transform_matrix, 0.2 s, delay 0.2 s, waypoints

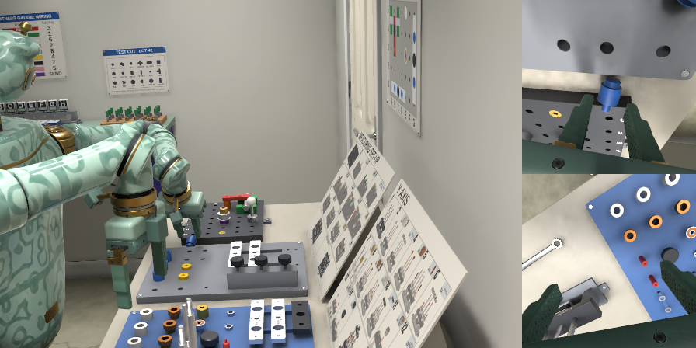R 447 -239 167, -1 0 -100, 17 99 0, 110. L 364 348 28, 3 42 -91, -100 8 1, 35. Base. Camera 785 -1147 599, -15 95 -27, 99 14 -6
right matrix: -0.985 0.172 -0.005 0.447 0.172 0.985 0.002 -0.239 0.006 0.002 -1.000 0.167; gripper: 0.110
left matrix: -0.071 -0.997 0.026 0.364 -0.904 0.076 0.421 0.348 -0.422 0.006 -0.907 0.028; gripper: 0.035
base: 0.000 0.000 0.000

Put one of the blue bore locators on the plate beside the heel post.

right matrix: -0.985 0.172 -0.005 0.447 0.172 0.985 0.002 -0.239 0.006 0.001 -1.000 0.167
left matrix: -0.071 -0.997 0.027 0.365 -0.904 0.076 0.421 0.348 -0.422 0.006 -0.907 0.016
